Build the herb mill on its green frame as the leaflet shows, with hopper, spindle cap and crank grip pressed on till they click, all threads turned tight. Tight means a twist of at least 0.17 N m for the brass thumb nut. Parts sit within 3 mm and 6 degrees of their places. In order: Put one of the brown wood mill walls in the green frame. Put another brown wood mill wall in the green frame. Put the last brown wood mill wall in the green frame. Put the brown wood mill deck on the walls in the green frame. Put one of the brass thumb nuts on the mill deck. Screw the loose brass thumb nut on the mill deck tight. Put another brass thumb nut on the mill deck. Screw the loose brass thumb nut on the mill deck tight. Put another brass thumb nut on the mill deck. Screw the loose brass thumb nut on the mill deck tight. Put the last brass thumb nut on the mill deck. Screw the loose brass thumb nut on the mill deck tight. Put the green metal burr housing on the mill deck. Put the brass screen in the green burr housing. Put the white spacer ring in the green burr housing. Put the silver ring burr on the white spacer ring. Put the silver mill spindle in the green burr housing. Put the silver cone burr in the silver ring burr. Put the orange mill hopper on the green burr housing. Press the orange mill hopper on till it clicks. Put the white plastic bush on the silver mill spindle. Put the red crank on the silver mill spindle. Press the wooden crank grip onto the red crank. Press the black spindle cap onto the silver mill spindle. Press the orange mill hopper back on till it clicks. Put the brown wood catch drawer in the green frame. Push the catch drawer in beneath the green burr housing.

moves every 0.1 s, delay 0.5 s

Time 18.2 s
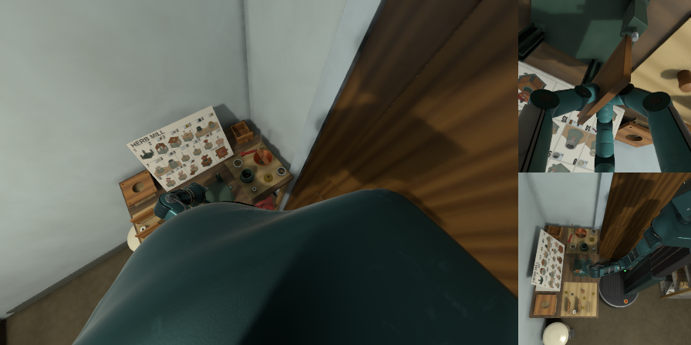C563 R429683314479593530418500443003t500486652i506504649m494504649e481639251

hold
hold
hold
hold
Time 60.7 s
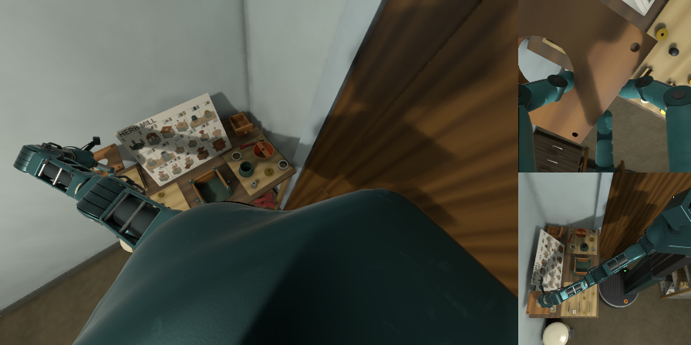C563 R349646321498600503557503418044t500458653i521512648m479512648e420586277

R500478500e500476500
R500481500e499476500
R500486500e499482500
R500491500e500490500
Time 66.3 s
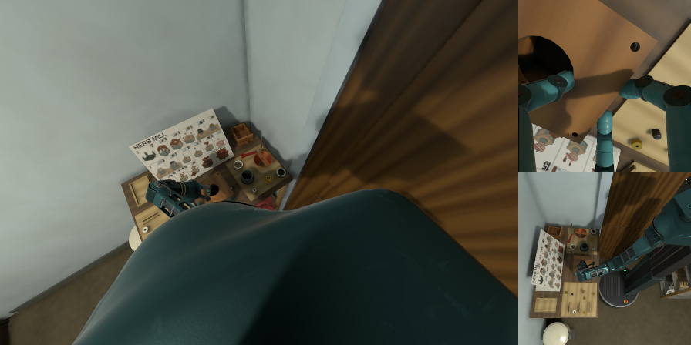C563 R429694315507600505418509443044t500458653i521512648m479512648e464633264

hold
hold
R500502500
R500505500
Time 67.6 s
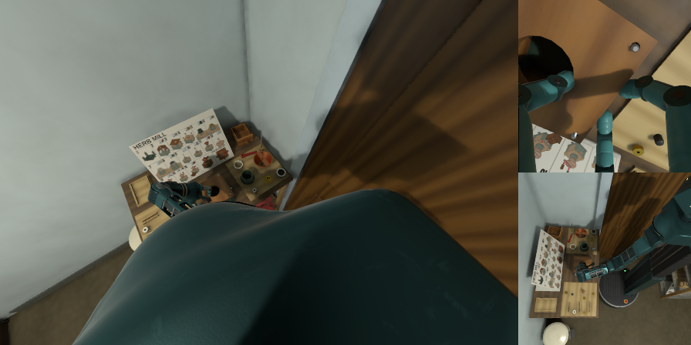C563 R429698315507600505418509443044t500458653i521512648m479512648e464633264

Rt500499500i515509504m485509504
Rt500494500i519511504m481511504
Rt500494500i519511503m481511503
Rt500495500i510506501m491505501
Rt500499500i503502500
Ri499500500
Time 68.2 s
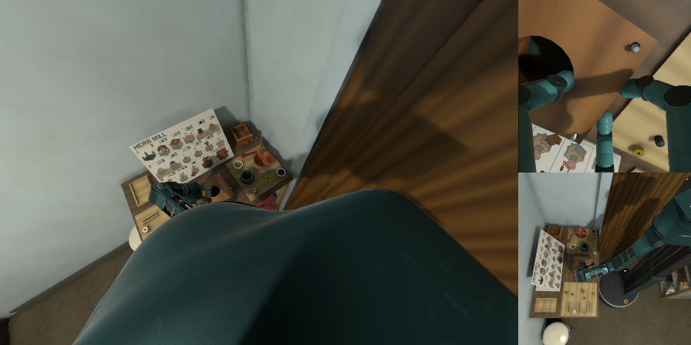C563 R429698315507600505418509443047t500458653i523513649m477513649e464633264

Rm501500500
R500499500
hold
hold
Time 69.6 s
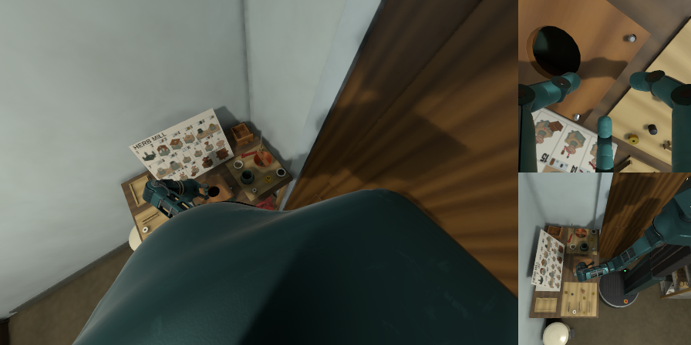C563 R426690315506600506422508439057t500464653i532519653m468518653e464633264

R473495502499481501500t500517493i480488490m521488490
R472495503499481501500t500500501i501500501m499501501
R472495503499481501500t500494503
R472494503499481501500
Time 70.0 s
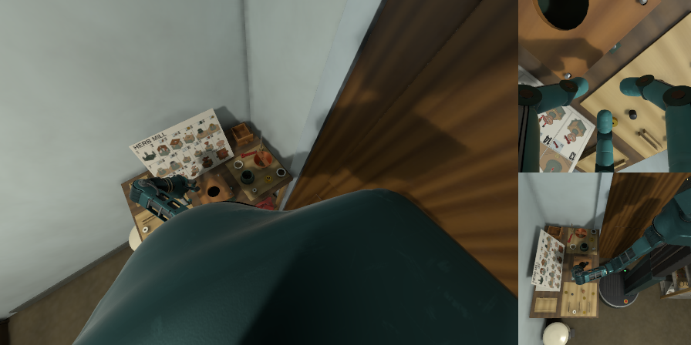C563 R416686316505600505440506420040t500471652i524514652m476514652e459631265

R473494503498481501500
R473495502498481501500
R473495502499481501500
R473495502499481501500
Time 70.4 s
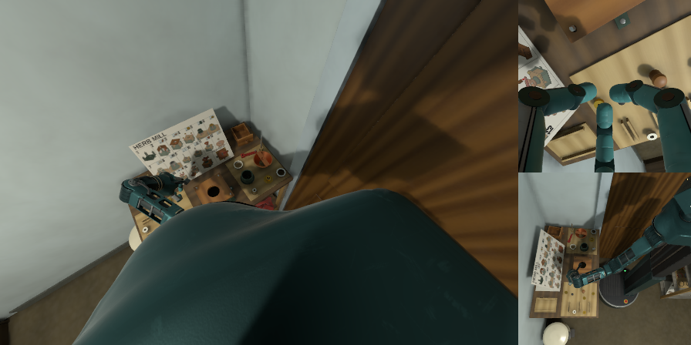C563 R404683318503600504464505407023t500478651i516509650m484509650e454628266

R473495503499481501500
R476499503499483501500
R481503502499487501500
R488509501499492501500
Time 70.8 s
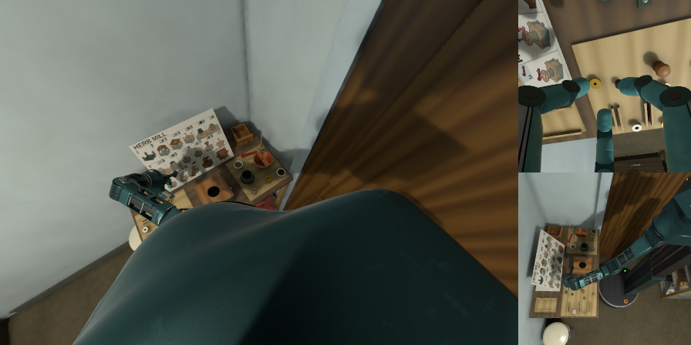C563 R393681318501600502490502401037t500473653i523513653m477513653e449625268

R494511501500496501500
R499509500500498500500
hold
hold
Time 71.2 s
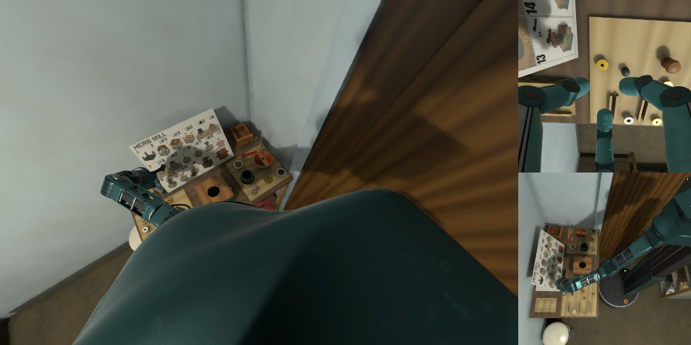C563 R383681319501600501515500401037t500473653i523513653m477513653e444620270

R500500500
hold
R500501500
R500505500e501506500
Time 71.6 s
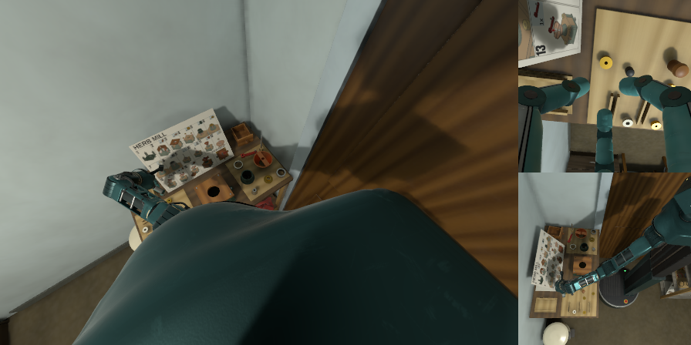C563 R380684320501600500521500402037t500473653i523513653m477513653e442618271

R500512500e501514500
R500520500e501521500
R500526500e500523500
R500529500e500523500
R500527500e500523500
R499524500e500523500
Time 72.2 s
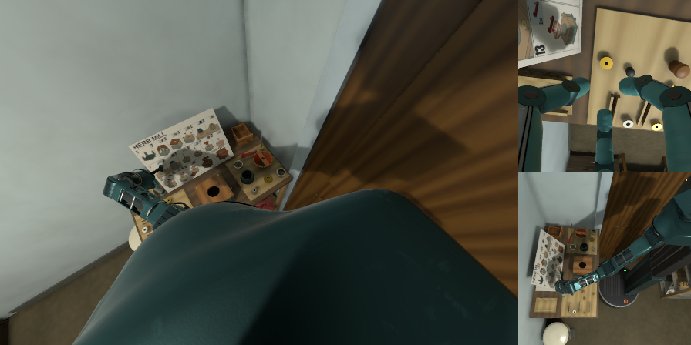C563 R380684320500600500521500402037t500473653i523513653m477513653e441617271

R500521500e500524500
R500516500e501524499
R500508500
R500502500
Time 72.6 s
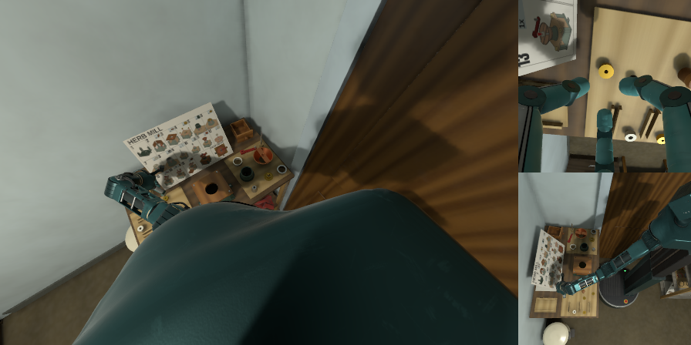C563 R380686319500600500521500402037t500473653i523513653m477513653e441618271

hold
hold
hold
R500508499
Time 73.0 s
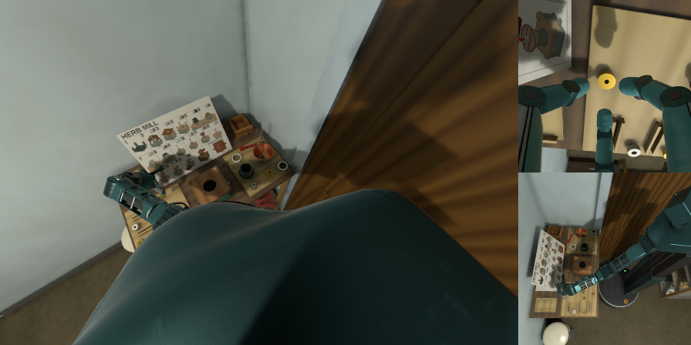C563 R380684320500600500521500402037t500473653i523513653m477513653e442618271

R501516498
R501520498
R500519498500500501500
R500516499
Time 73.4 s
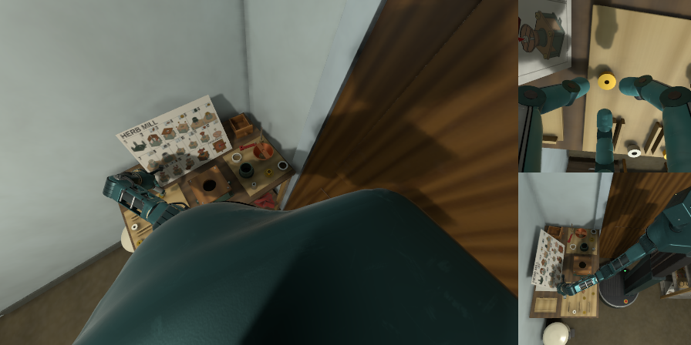C563 R380684320500600500521500402037t500473653i523513653m477513653e441618271

R500512499
R500507500
R500503500
hold
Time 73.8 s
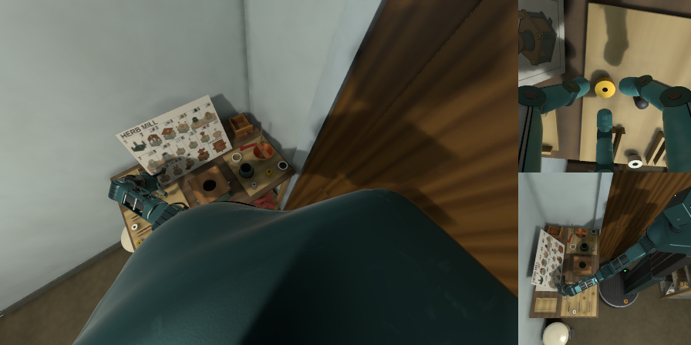C563 R380691319500600500521500402037t500473653i523513653m477513653e441617271

hold
Rt500506500i495497500m505497500
Rt500512500i490494500m510494500
Rt500506498i492496497m508495497
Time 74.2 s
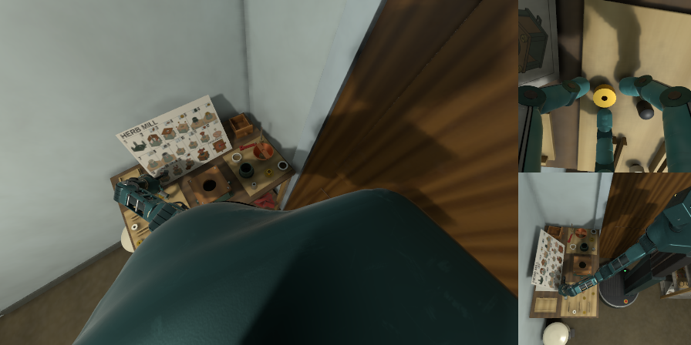C563 R380694319500600500521500402037t500473653i523513653m477513653e440616272

Rt500514493i482490490m519489490
Rt500520489i474485483m526485483
Rt500522489i474485483m527485482
Rt500521489
hold
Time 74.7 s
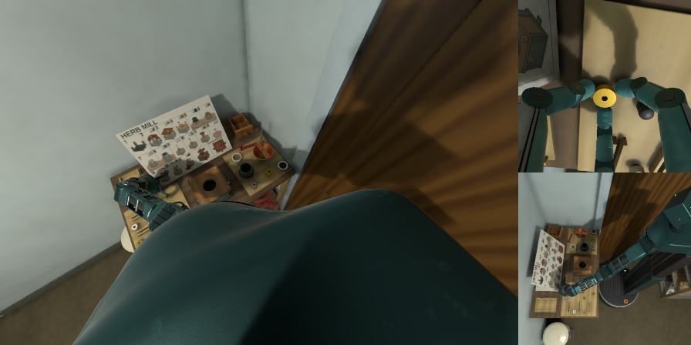C563 R380694319500600500521500402022t500481653i517510653m483510653e440616272

Ri474485483
hold
hold
R500497500
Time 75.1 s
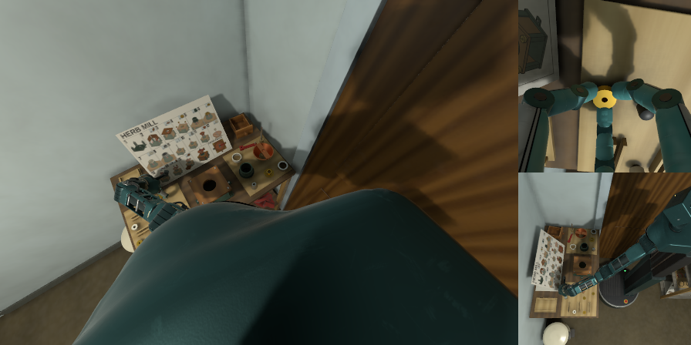C563 R380694319500600500521500402018t500483651i515509651m485509651e440616272

R500491500e500493500
R501483500e500483500
R500476500e500476500
R501472500e502478499
R501472500e502479499
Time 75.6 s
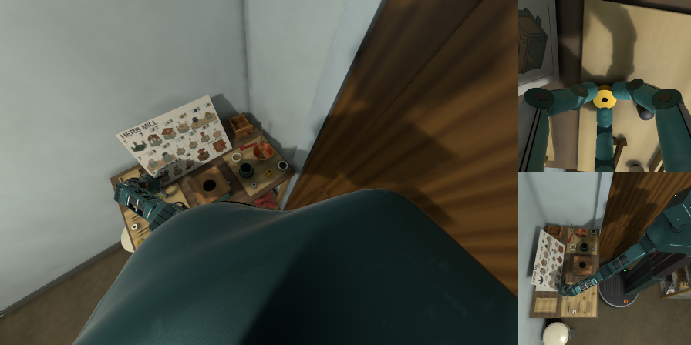C563 R380694319500600500521500402018t500483651i515509651m485509651e440616272

R500475500e501478500
R500478500e499477500
R500481500e498476501
R500486500e497477501
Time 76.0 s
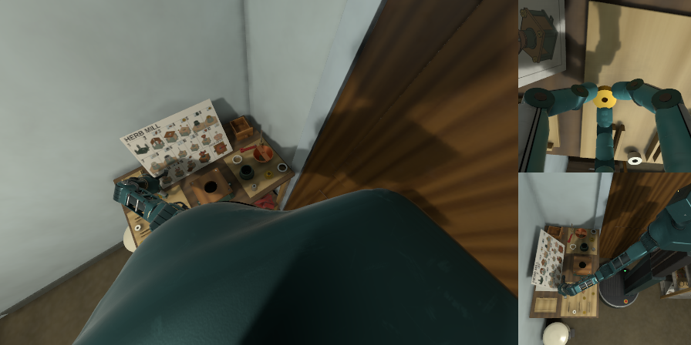C563 R380693319500600500521500402018t500483651i515509651m485509651e440617272

hold
hold
hold
hold
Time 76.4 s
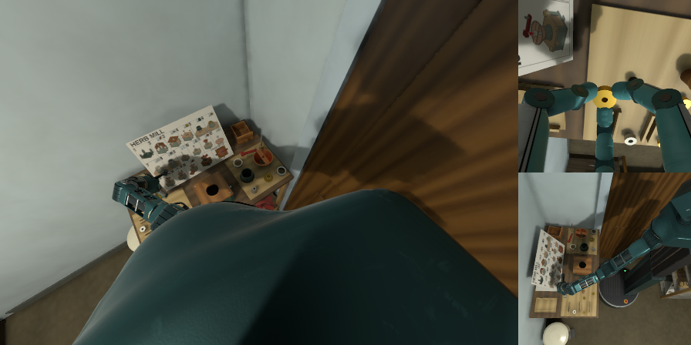C563 R380693319500600500521500402018t500483651i515509651m485509651e440617272

hold
R509497502500499500500
R519495505500498499500
R532492508500497499500i475484483m525484483
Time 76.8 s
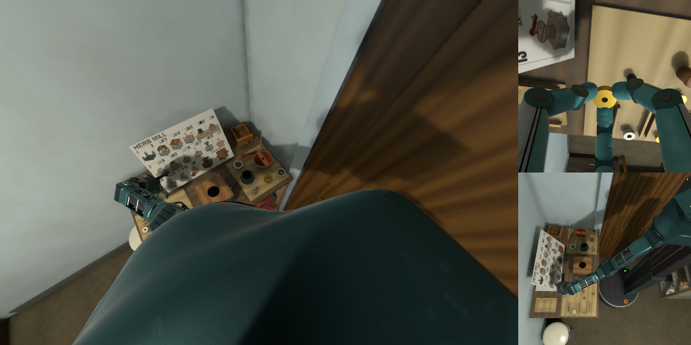C563 R380694319500600500521500402018t500483651i515509651m485509651e440616272

R540489510500496500500i475484483m525484483
R546489511500496500500i475484483m525484483
R547489512500496500500i475484483m525484483
R545489512500496500500i475484483m525484483
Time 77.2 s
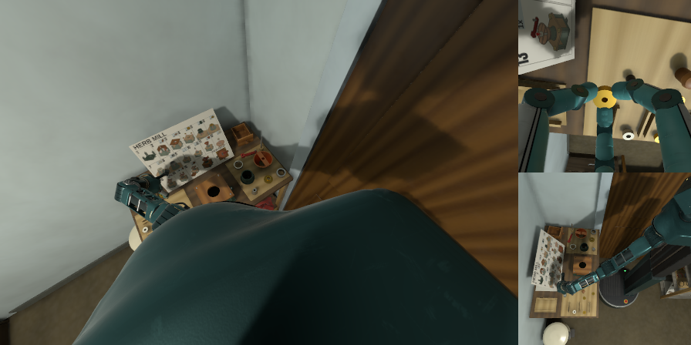C563 R383694319500600500522500402018t500483651i515509651m485509651e442618272

R542489511500496500500i475484483m525484483
R537491510499496499500i475484482m525484482
R532494509499497499500i475484482m525484482
R524501507500498500500i475484483m525484483
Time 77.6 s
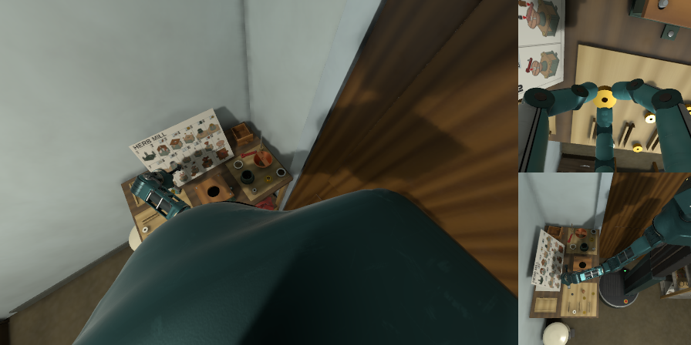C563 R399689323500600500527500404018t500483651i515509651m485509651e456628269

R516508504500499500500i475484483m525484483
R508510502i475484483m525484483
R503508500i475483483m525484483
R500505500i475483483m525484483
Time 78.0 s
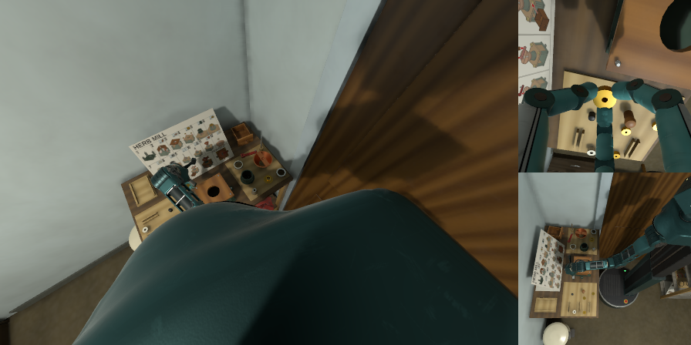C563 R415685328500600500533500405018t500483651i515509651m485509651e468634266

Ri475483482m525484482
Ri475483482m525484482
Ri475483482m525484482
R500500500501498500500i475483482m525484483
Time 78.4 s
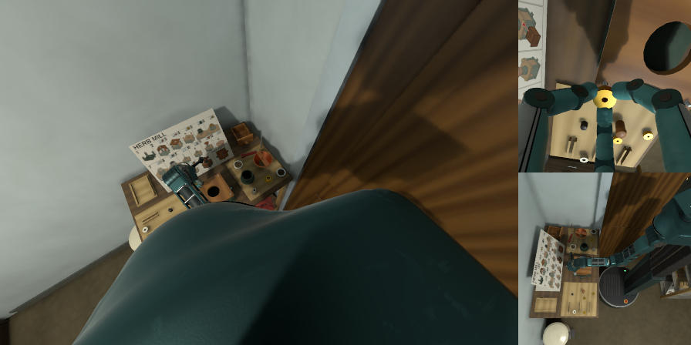C563 R421688329500600500534500406018t500483651i515509651m485509651e472635265

R500503500501493501500i475483482m525484483
R500506500502488501500i475483482m525484482
R501506500502490501500i475483482m525484482
R501506500501494501500i475483482m525484483
R501506500i475483482m525484483
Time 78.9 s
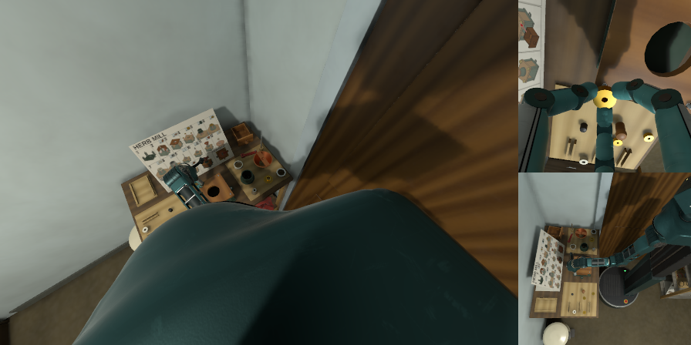C563 R421689329500600500534500406018t500483651i515509651m485509651e472635265

R500505500500499500500i475483482m525484483
Ri475483482m525484483
Ri475483482m525484483
R500501500i475483482m525484482
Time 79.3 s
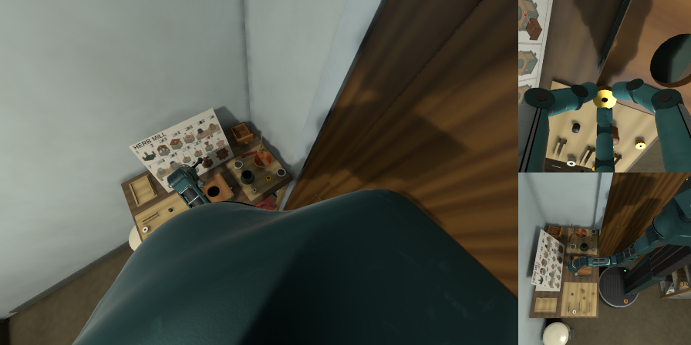C563 R421691329499600502546502411018t500483651i515509651m485509651e475636264

Ri475483482m525484482
R500499500500501500500i475483482m525484482
R500499500500508501500i475483482m525484482
R500500501500516501500i475483482m525483482
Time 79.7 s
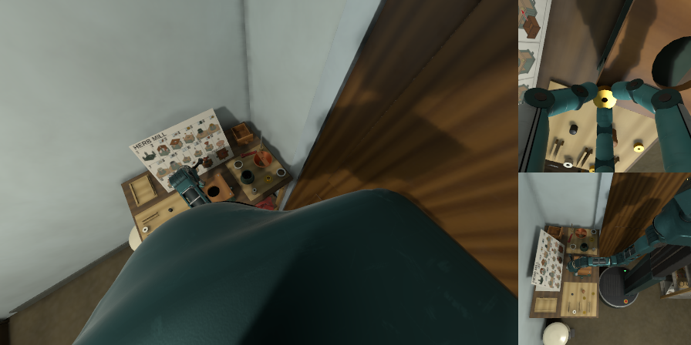C563 R421693329498600502547502412018t500483651i515509651m485509651e475636264

R500500500500527500500i475483482m525483482
R500500500500536500500i475483482m525483482
R500500500499546501500i476483482m525483482
R500500500499553501500i476483482m525483482
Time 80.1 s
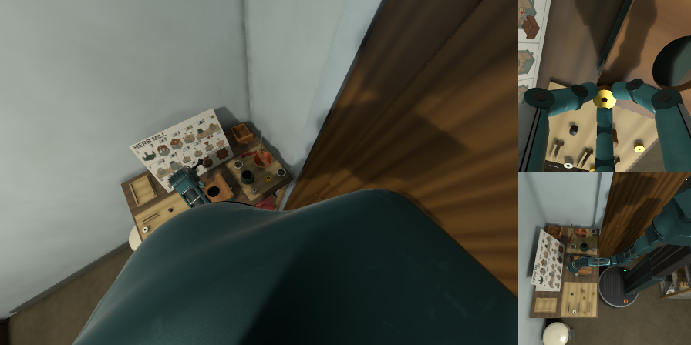C563 R421693329498600502544502410018t500483651i515509651m485509651e474636263

R500500500499556501500i476483483m525483483
R500500500499557501500i476483483m525483483
R500500500499557501500i476483482m525483482
R500500500499557501500i476483482m525483482
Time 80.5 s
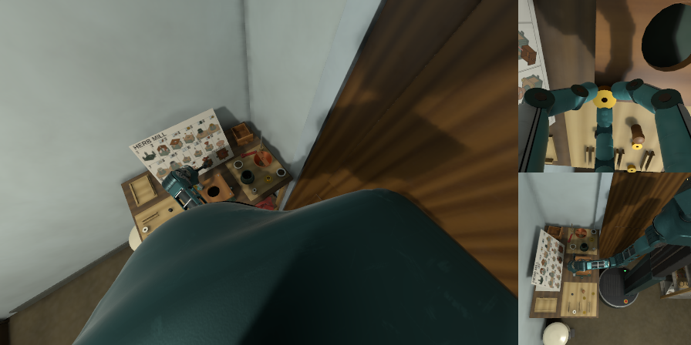C563 R421693329498600502506502400018t500483651i515509651m485509651e472635264

R500499501499557501500i476483483m525483482
R500499501499557501500i476483483m525483482
R500499501498557501500i476483483m525483482
R500499501498557501500i476483482m525483482
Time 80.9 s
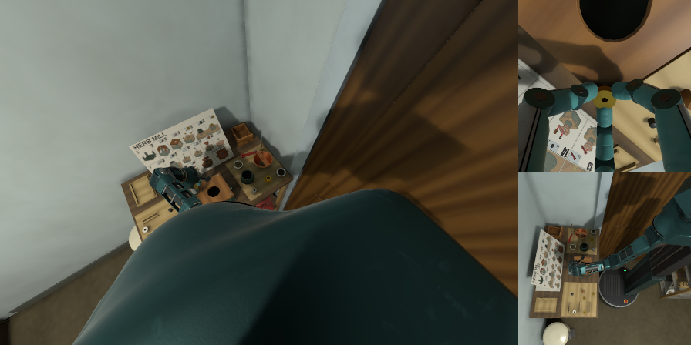C563 R421693329498600502434500425018t500483651i515509651m485509651e462630271

R500499501499557501500i476483482m525483482
R500499501499557501500i476482482m525483482
R500499501499558502500i476482482m525483482
R500499501499558502500i476482482m525483482
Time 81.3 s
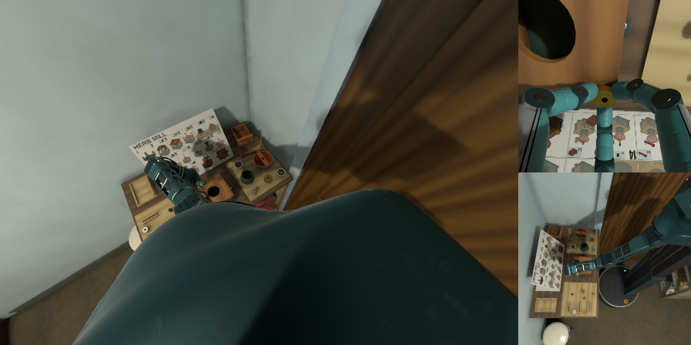C563 R421693329498600503400498496018t500483651i515509651m485509651e452620281

R500499501499557502500i476482482m525483482
R500500501500557502500i476482482m525483482
R500500501500557503500i476482482m525483482
R500499501500558503500i476482482m525483482
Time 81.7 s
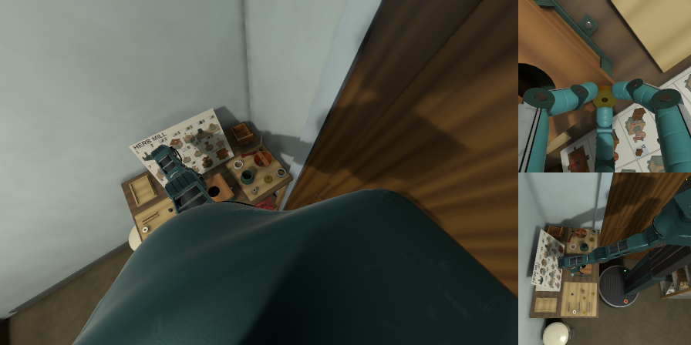C563 R421693329499600502428498569018t500483651i515509651m485509651e448609293

R500499501500558503500i476482482m524483482
R500500501500558502500i476482482m524483482
R500499501500557502500i476482482m524483482
R500499500501558502500i476482482m524483482
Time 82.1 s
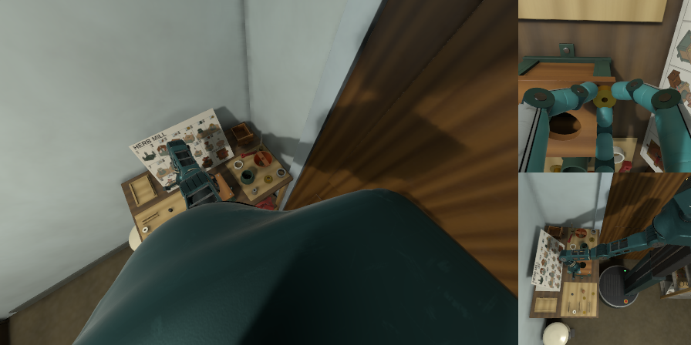C563 R421693329500600502500498600018t500483651i515509651m485509651e456613295

R500499500501558502500i476482482m524483482
R501499500501558502500i476482482m524483482
R501499500501557502500i476482482m524483482
R500499500501555502500i476482483m524483483
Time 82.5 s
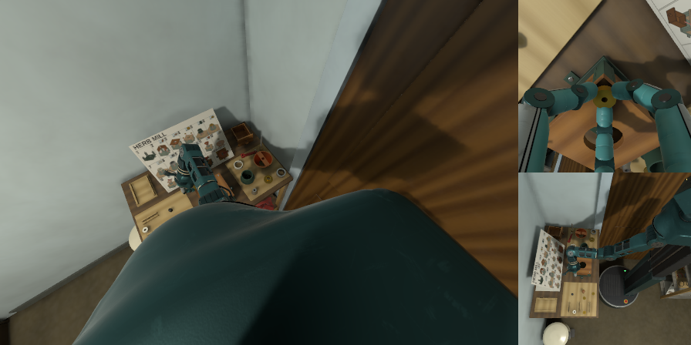C563 R421693329500600501572499569018t500483651i515509651m485508651e467625286

R500499500502547502500i476482483m524483483
R500499501502535501500i476482482m524483482
R500499501502520501500i476482482m524483483
Ri476482482m524482483
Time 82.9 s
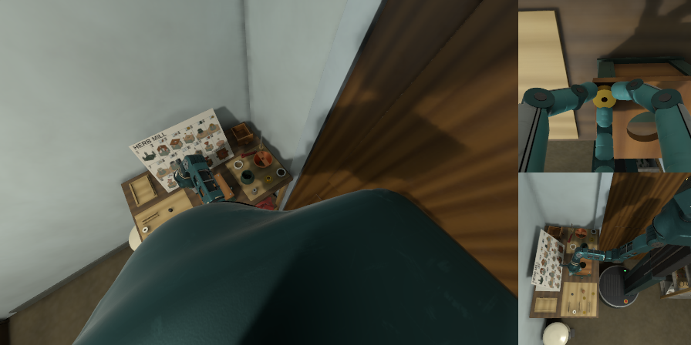C563 R421693329499600500599501486018t500483651i515509651m485508651e475634271

Ri476482482m524482483
Ri476482482m524482482
Ri476482482m524482482
Ri476481482m524482482
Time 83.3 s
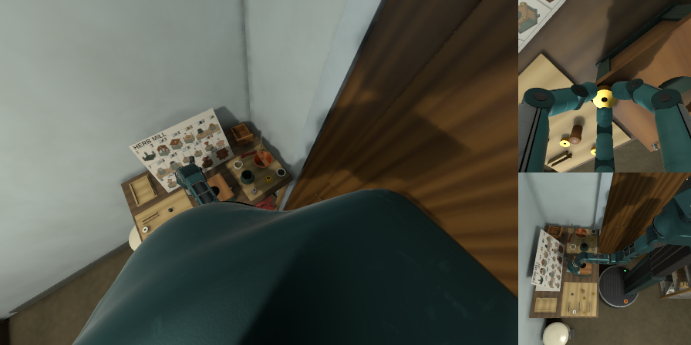C563 R421693329499600501581502441018t500483651i515509651m485508651e476636266

Rt500511495i487490492m513490492
R500499501500499500500t500499500i499500500m501500500
Ri501500500m499500500
R500499500500498500500t500499500i501501500m499500500
R500499500500493500500t500498499i501501499m499500499
R500499500500484499500i502501499m499501499
R501500500500471499500t500497500i503502500m497502500
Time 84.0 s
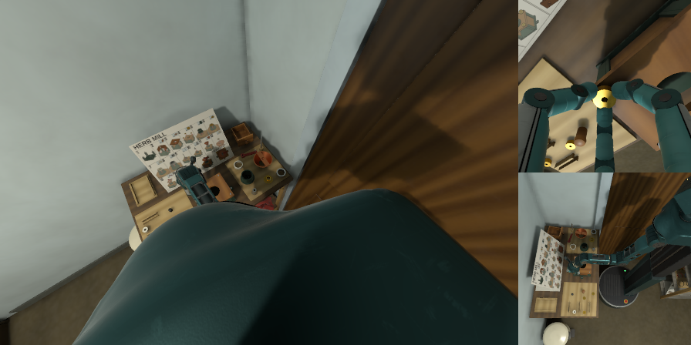C563 R421693329498600502579503439020t500482651i516509652m484509652e476636265

R501500500501456499500i502501500
R500500500501446499500i502501500
R499500501501442499500t500498501i502501501m498501501
R499500501500442499500t500498501i502501501
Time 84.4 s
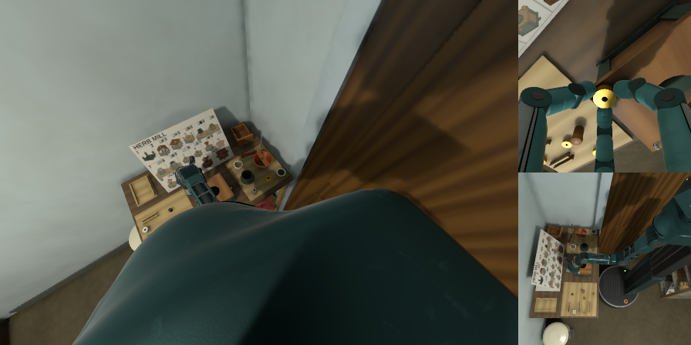C563 R421692329498600502585502448025t500479651i518510651m482510652e476636266

R500500501500442499500t500498501m498501500
R500499500500442499500
R500499500500442498500t500499500i501501500
R500499500501442498500t500499500
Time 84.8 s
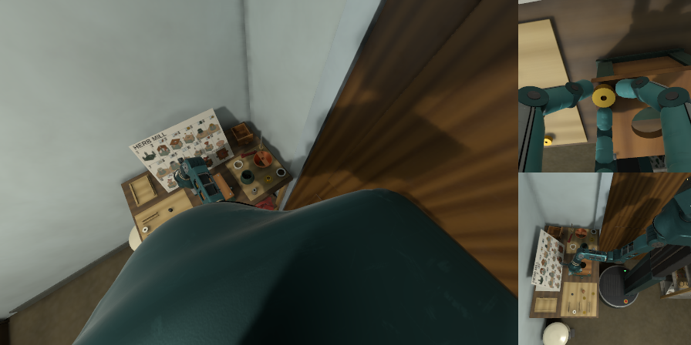C563 R421693329499600503599501515030t500477651i520512651m480512652e474633274

R499500500501442498500
R499500500500442498500
R499499500500442498500
R500499500501442499500
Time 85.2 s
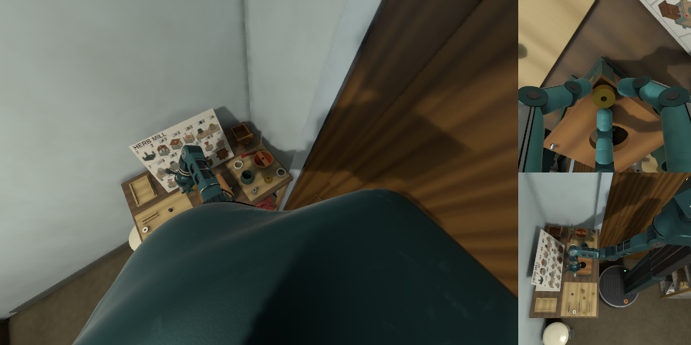C563 R421693329498600502565500576033t500475652i521512652m478513652e469627284

R500500499501441499500
R500500499501441498500
R499499500501442498500
R499500500502442498500
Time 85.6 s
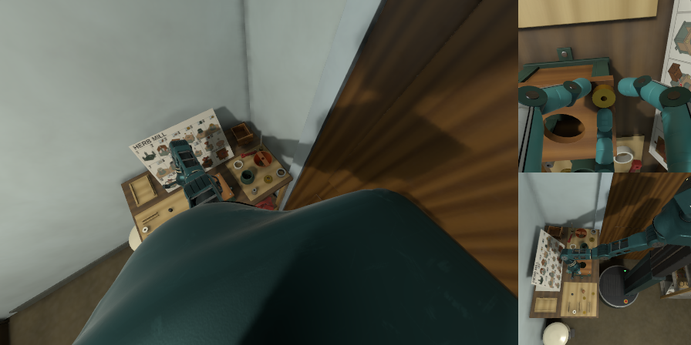C563 R421693329498600502489498599035t500474652i522513652m478513652e458615294

R499500499502442499500
R500501499501442499500
R500501499501442499500
R500500499502442499500
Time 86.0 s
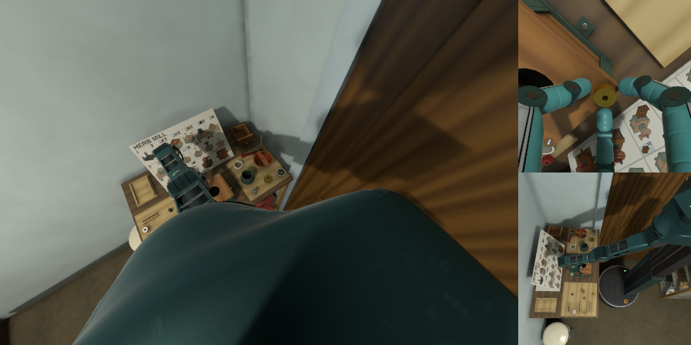C563 R421692329498600501414498551035t500474652i522513652m478513652e449611292

R500500499502442499500
R501500500502442499500
R501500500502442499500
R501501499501442499500
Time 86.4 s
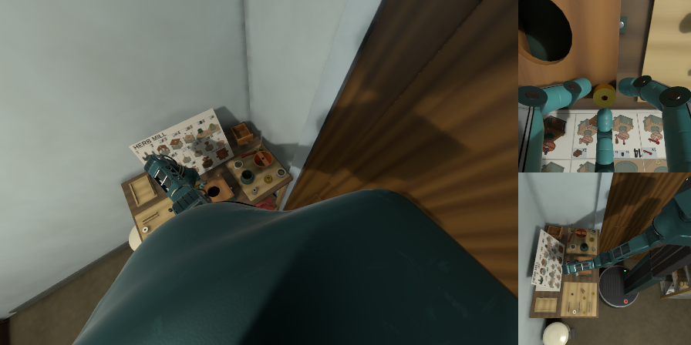C563 R421693329498600501402498482035t500474652i522513652m478513652e451619283

R500501499501442499500
R500500500501447500500
R500500501501456500500
R501500501501467500500
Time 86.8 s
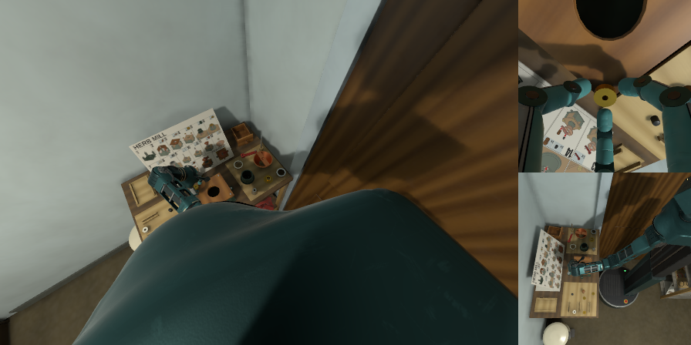C563 R421692329499600502446501416035t500474652i522513652m478513652e461629272

R500500500501478500500
R500500500500488500500
R500500500500495500500
hold
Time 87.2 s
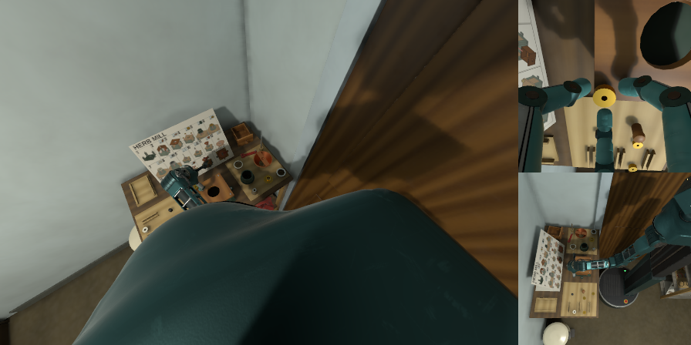C563 R421692329499600502520502402035t500474652i522513652m478513652e471635265

hold
R500501499500501500500t500502500i498499500m502499500
R501501499500502500500t500508500i493496500m507496500
R501501500500504500500t500502499i497498499m503498499
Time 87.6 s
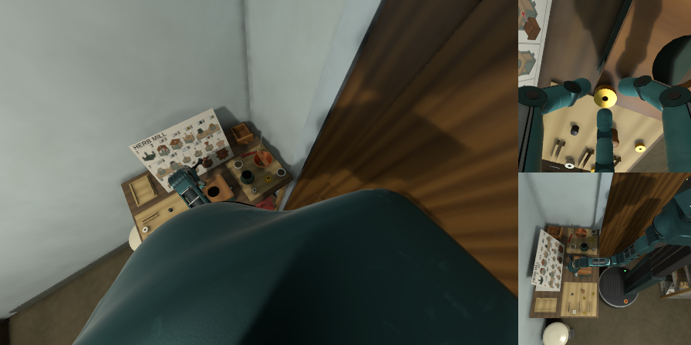C563 R421692329499600502547503412035t500474652i522513652m478513652e474636264

R500500500500506501500t500510496i487492494m513493494
R499500500499513501500t500504500i497498500m503498500
R500500500499521500500t500497501i502501501m498501501
R500500500499535500500t500506497i490494495m510494495
R500501500499547501500t500516491i478487486m522487486
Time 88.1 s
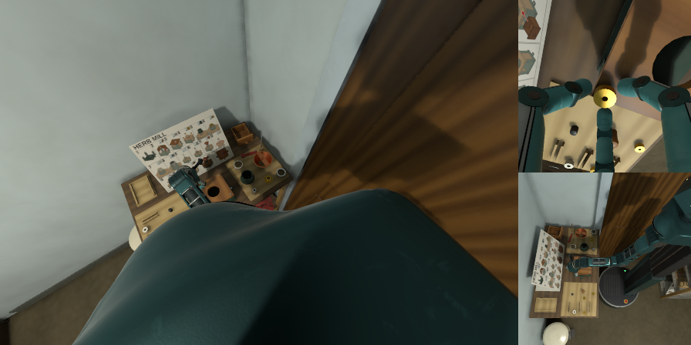C563 R421693329499600502546503411030t500477652i520512652m480512652e475636263

R499500501500554501500t500523487i473485481m528484480
R499499501500556501500
R499499501499556501500m526485481
R500499501499555501500t500520489
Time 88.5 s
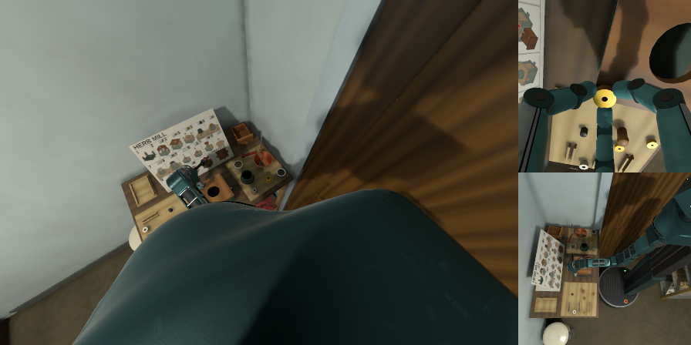C563 R421693329498600502530502405023t500481652i517510652m483510652e473636264

R500499501499555501500
R500499501499555501500
R500499502498555501500
R500499502498555501500
